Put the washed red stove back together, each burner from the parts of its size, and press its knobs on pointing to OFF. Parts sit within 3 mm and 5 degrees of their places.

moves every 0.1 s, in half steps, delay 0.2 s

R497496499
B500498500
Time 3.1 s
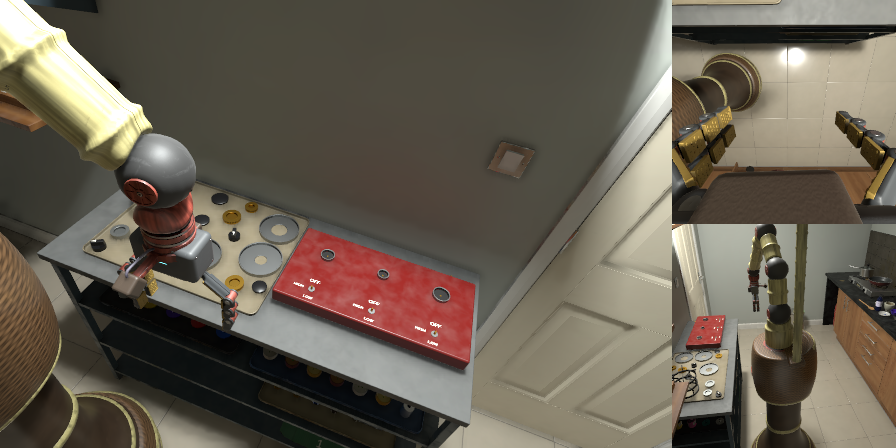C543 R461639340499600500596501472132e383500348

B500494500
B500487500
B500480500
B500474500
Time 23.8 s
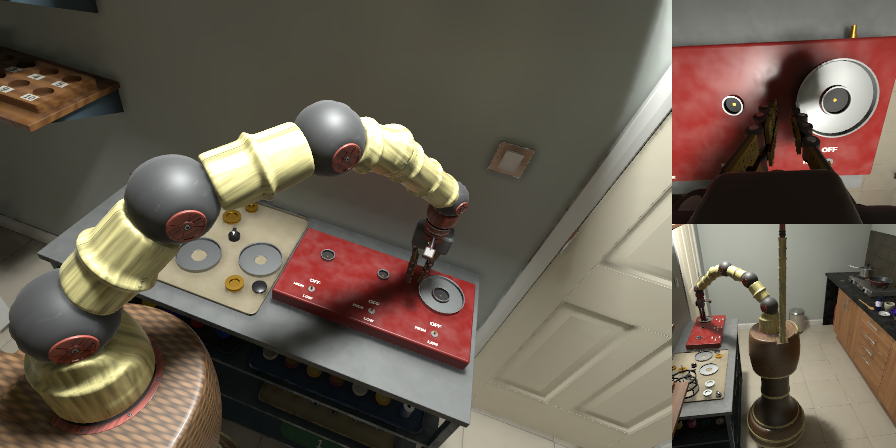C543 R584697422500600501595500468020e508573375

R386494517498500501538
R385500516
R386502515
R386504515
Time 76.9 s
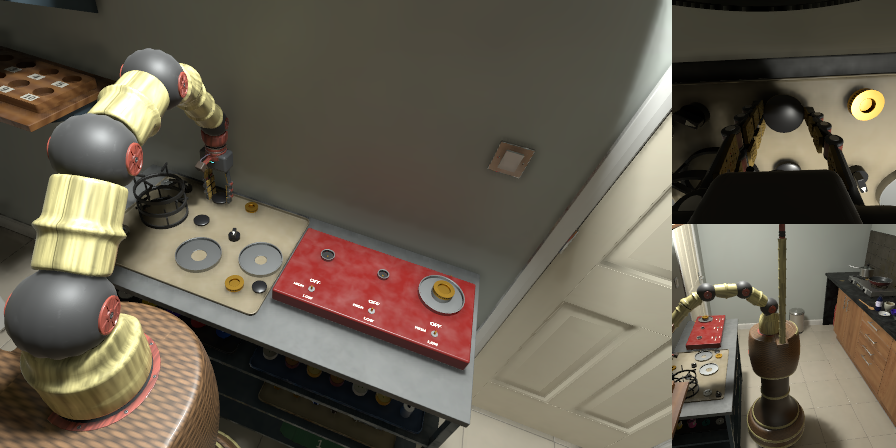C543 R434719508500600500595500468056e430583425

R599462448
R602472444
R602478444
R602480444
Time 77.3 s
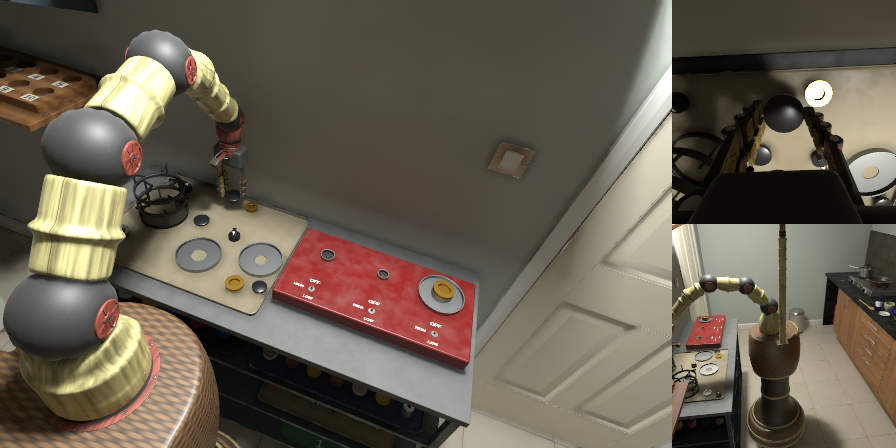C543 R449709500500600500595500468056e438573418

R604482443
R603484442
R603482442
R604482443
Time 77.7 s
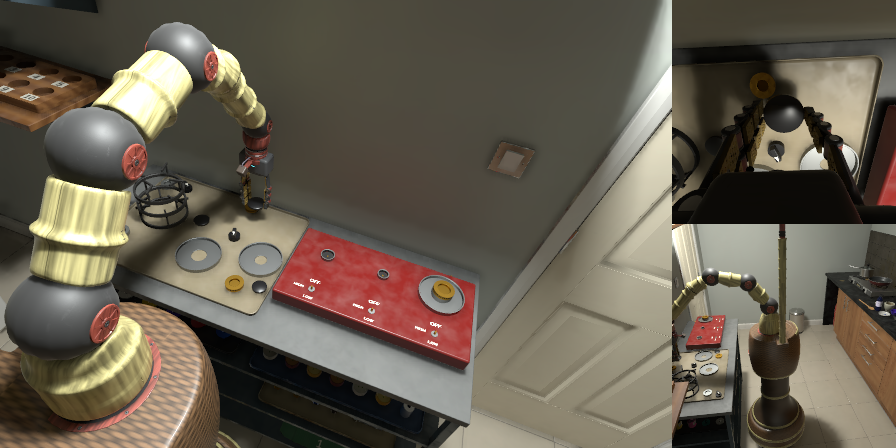C543 R469706489500600500595500468056e449567412

R604482443
R603484442
R602482444
R602482444
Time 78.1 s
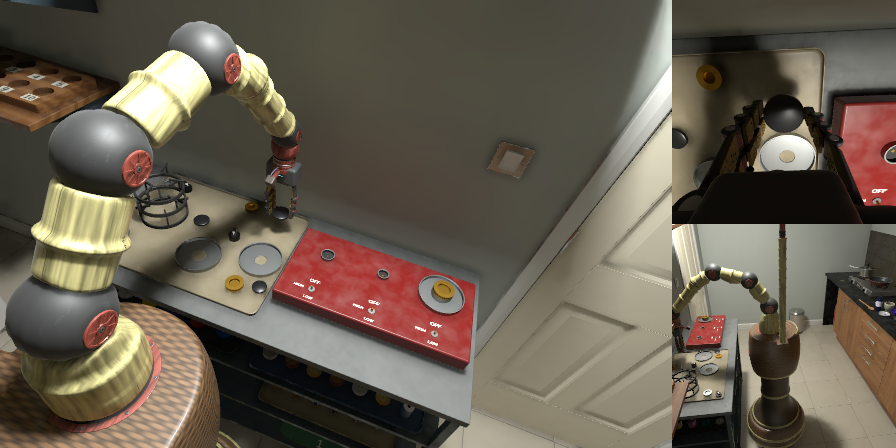C543 R490703478499600500595501468056e460563405

R601484442
R601484442
R601482442
R602482444
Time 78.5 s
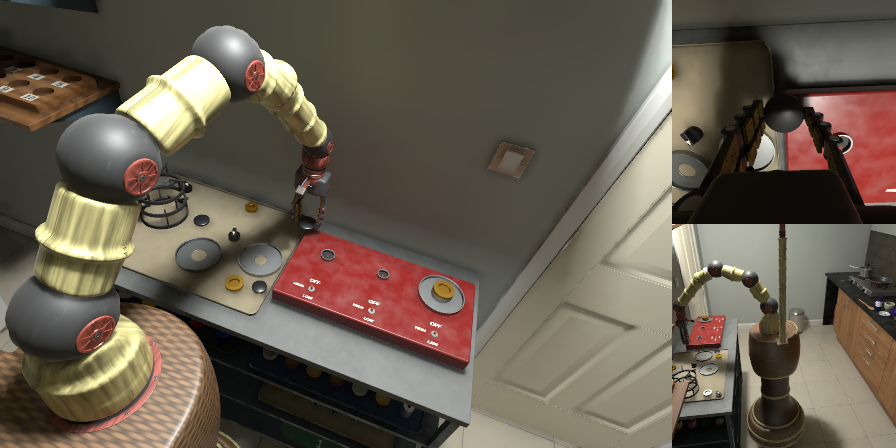C543 R511701467499600500595501468056e470562399

R602482444
R599484443
R599482443
R599480443
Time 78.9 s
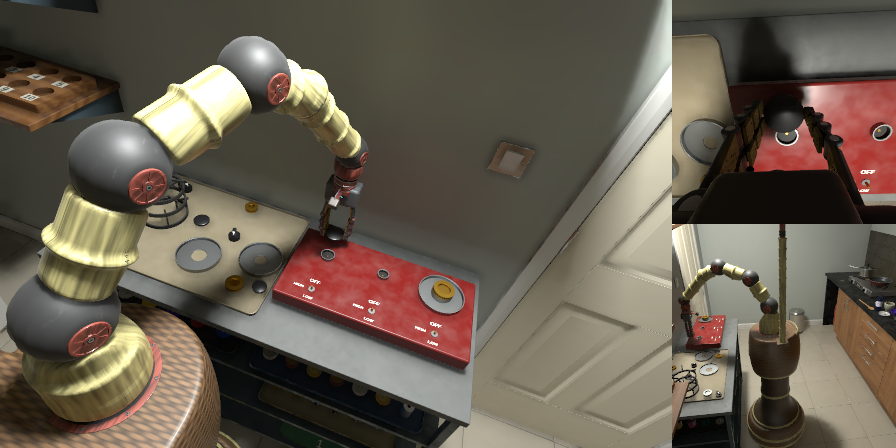C543 R532698455499600500595501468056e481562392

R599482443
R599484443
R599482443
R599482443
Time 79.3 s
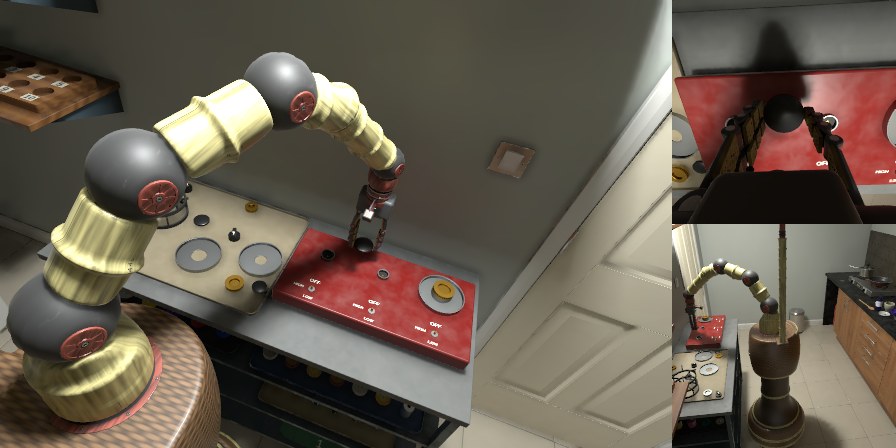C543 R553696444499600500595501468056e491564386

R597482444
R597482444
R599484443
R599486443
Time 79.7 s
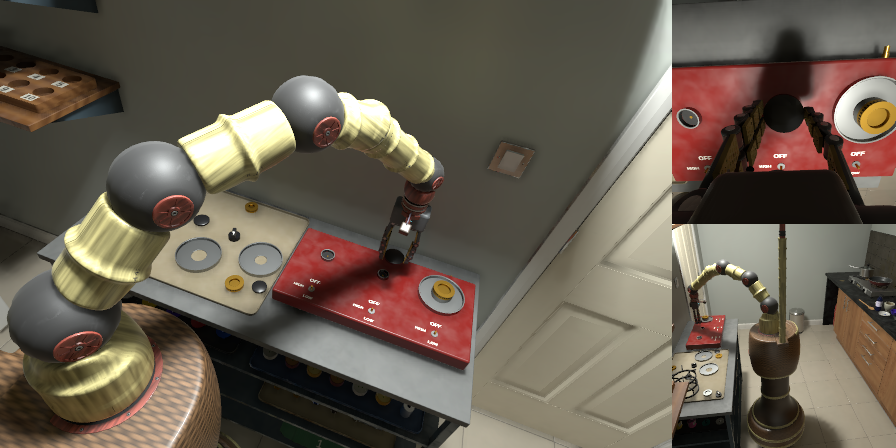C543 R572693434499600500595501468056e501569380

R597486444
R590492448
R578498454
R552510469
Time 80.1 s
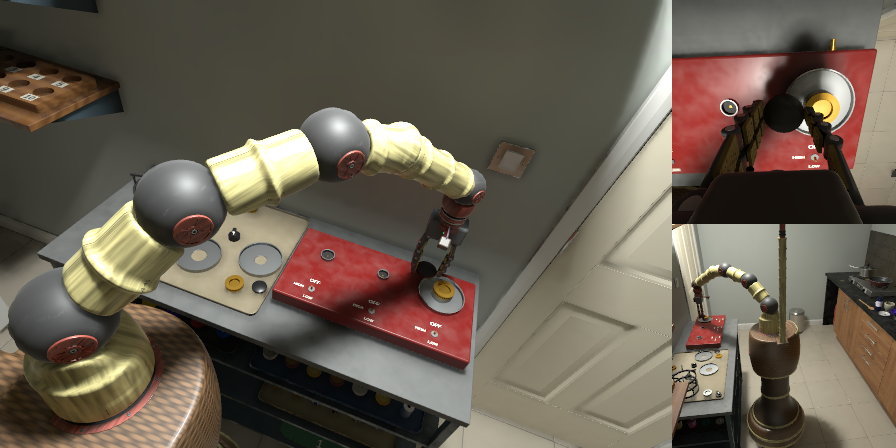C543 R595691422499600500595501468056e512577374

R525514483
R504510494
R497500499
R497494499501500497500
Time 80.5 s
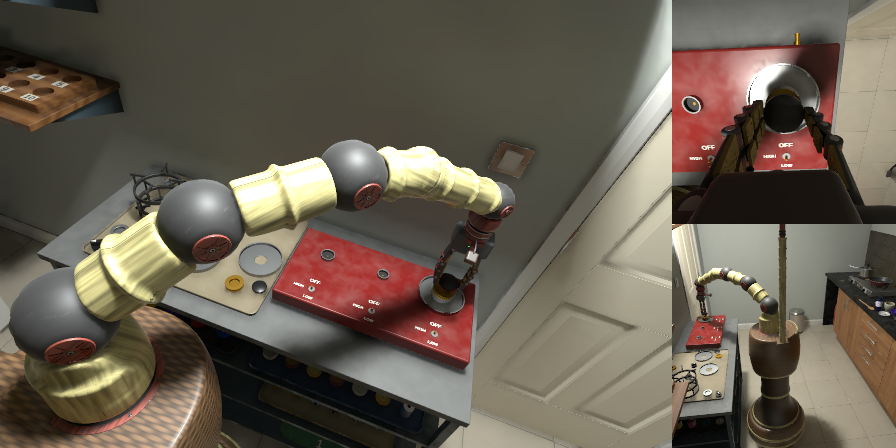C543 R607693415499600500595501468056e519586372

hold
hold
hold
hold
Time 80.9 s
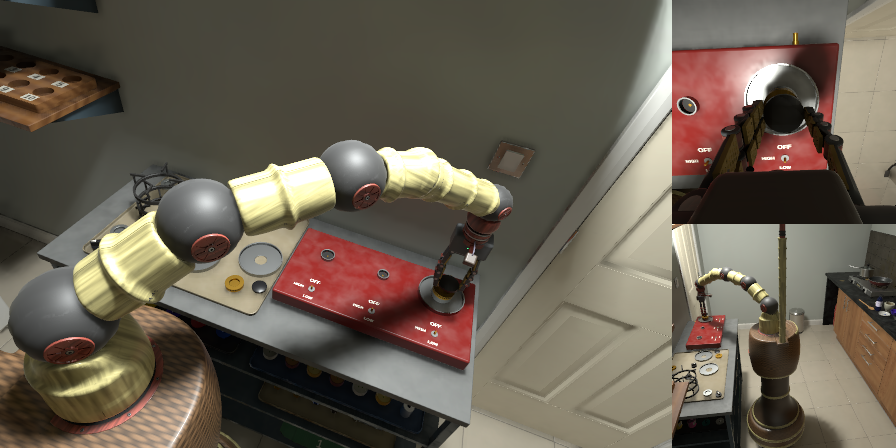C543 R608694415500600500595500468056e519586371

R493494499
R491494500
hold
hold
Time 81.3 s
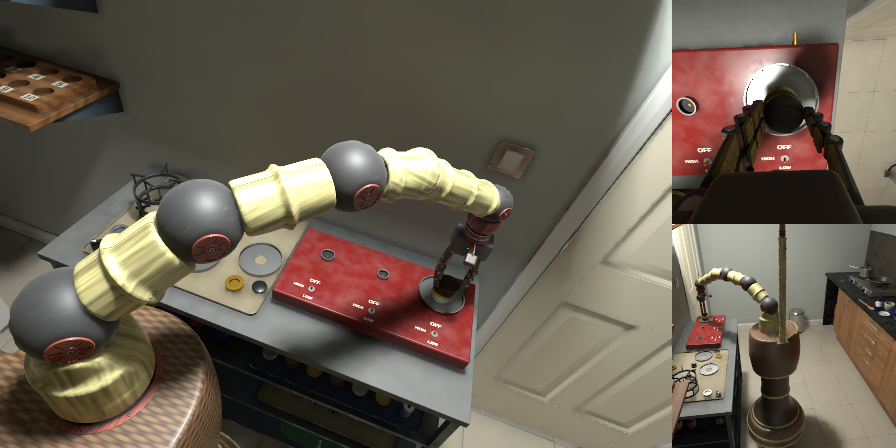C543 R608694415500600500595500468056e519586371

hold
R497506499
R496516500
R496520500
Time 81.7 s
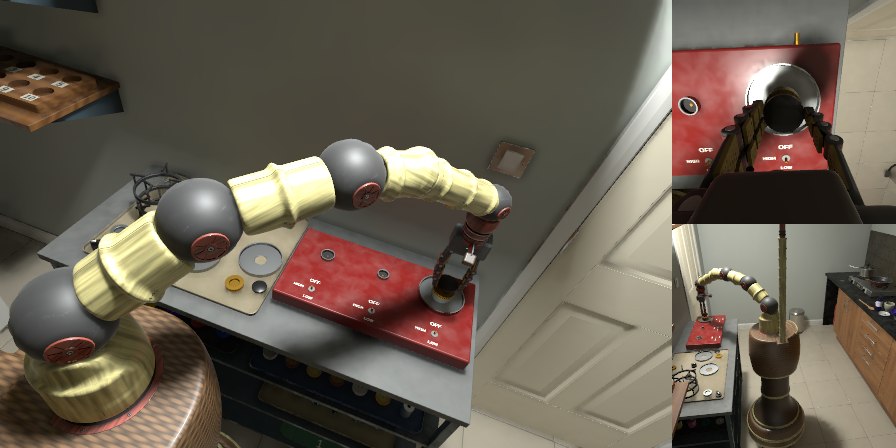C543 R607694415500600500595500468056e518586372

R496514500
R497508499
R496506497
R496502497
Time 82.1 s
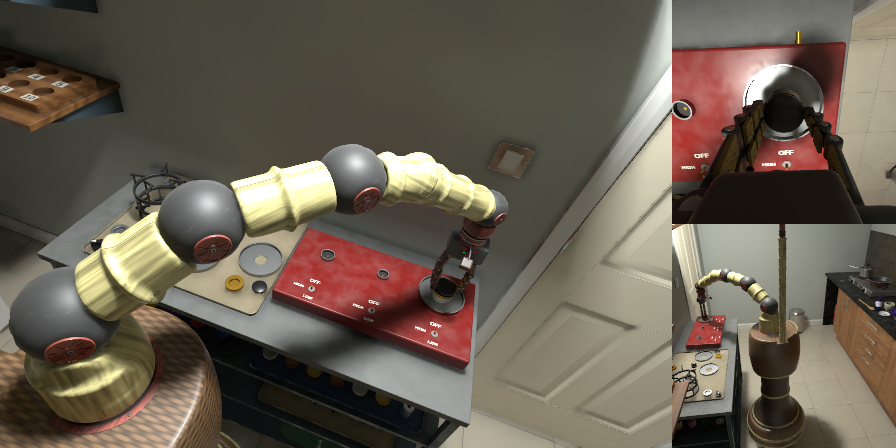C543 R607699416500600500595500468056e519588372

hold
hold
R497500499498500501513
hold
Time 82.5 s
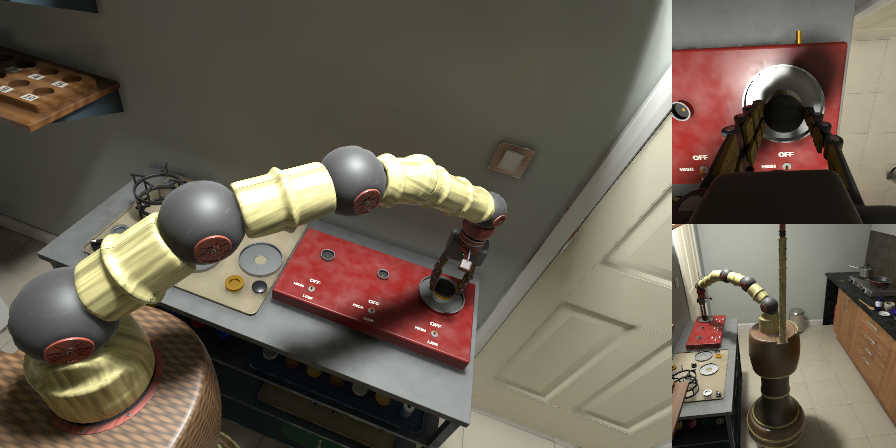C543 R607700416500600501595500468056e519589372

hold
hold
hold
hold
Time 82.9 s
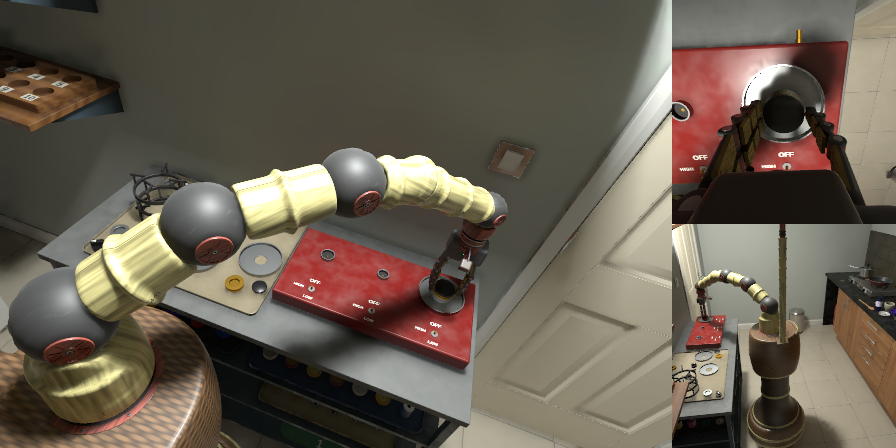C543 R607700416499600500595501468065e520590372

R496484497
R495466498
R485444501502500499460
R463426507502500499460
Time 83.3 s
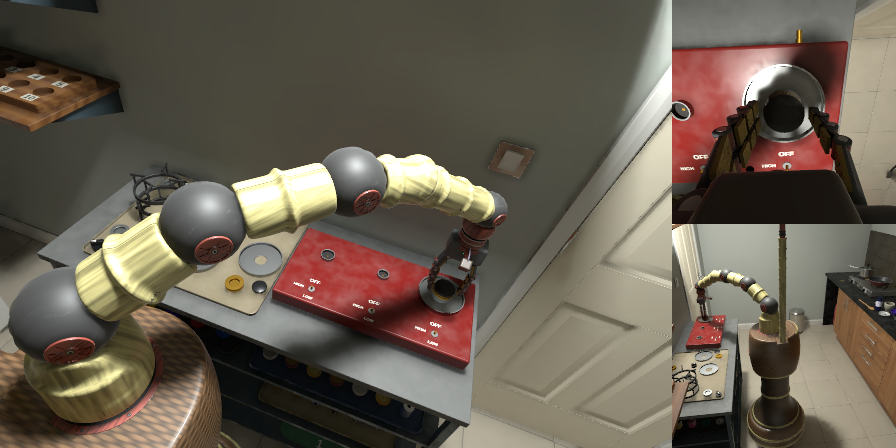C543 R607699416499600500595500468069e520589372

R436424515500500500460
R408434522
R392456525498498501460
R387470528
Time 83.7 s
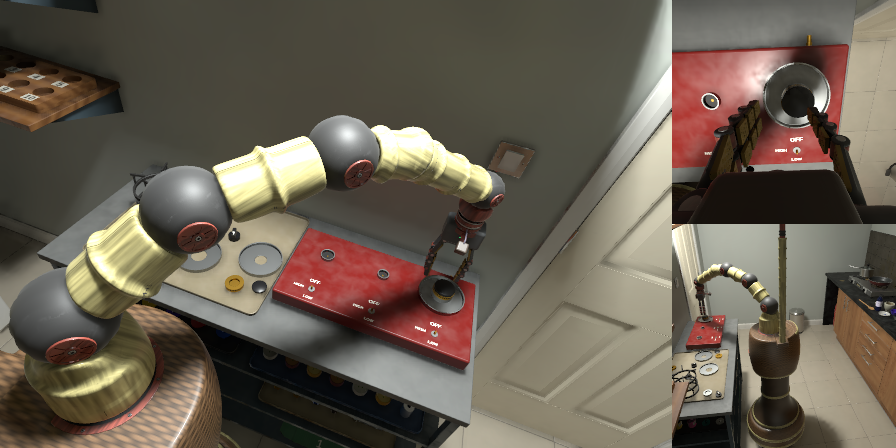C543 R598686418500600500595500468063e513577372

R385482529499496503500
R385488529501496502500
R382490528501496502500
R382490528501496502500
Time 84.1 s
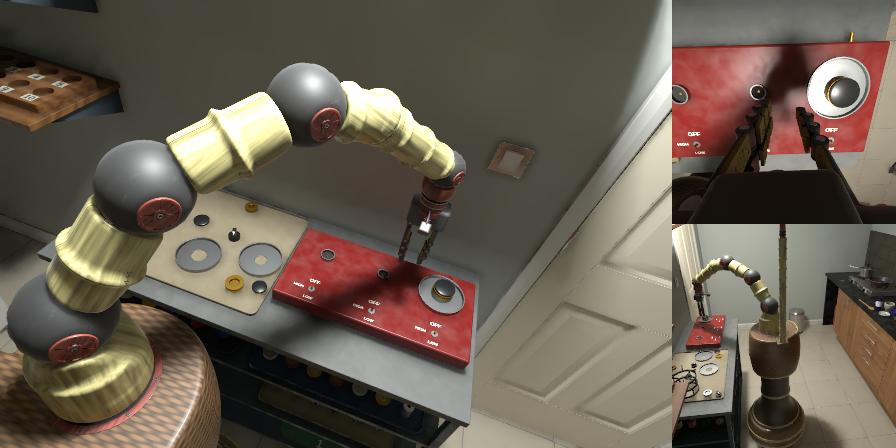C543 R575681424500600500595500470029e500561373

R382490528499494503500
R382492528499494503500
R383494530501494502500
R385494529501494502500
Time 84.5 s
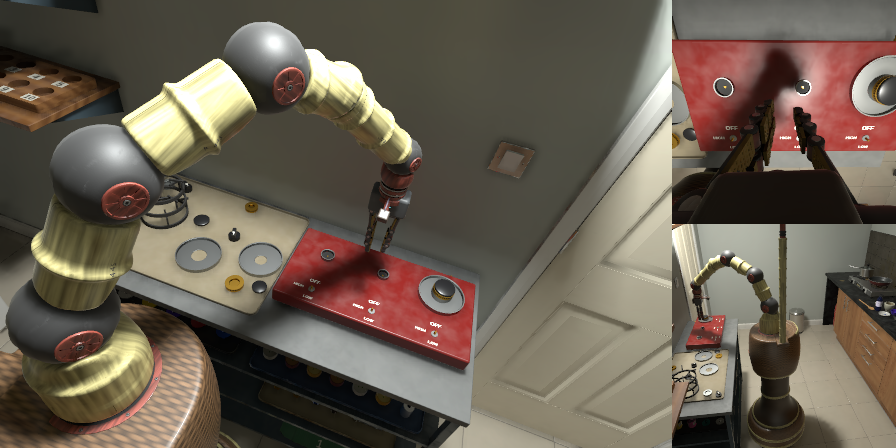C543 R555680429501600500596499473026e486551374

R384492527
R382490528499496503500
R382492528501494502500
R382492528501494502500
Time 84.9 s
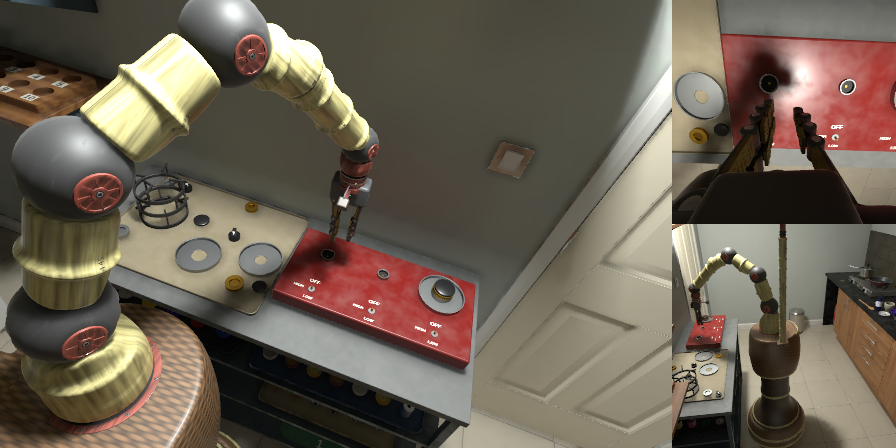C543 R528679436501600500597499476026e474544375

R385492529501494502500
R383492530499494503500
R383494530499494503500
R383494530501496502500
